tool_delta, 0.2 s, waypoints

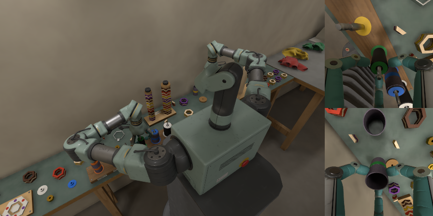R 281 785 1081, 0 100 0, -49 0 -87, 37, tips 0 -30 132, 21 12 131, -22 12 132. L -178 834 619, 0 100 0, -52 0 86, 41, tips 0 29 133, 25 -14 133, -24 -14 132. Base. Camera 924, -5 69 72, 100 7 0

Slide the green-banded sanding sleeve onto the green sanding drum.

R494552461500500500485t500505498i493497497m507495496 L510499456500500504490t500492500i495502500m503502501 B500500500
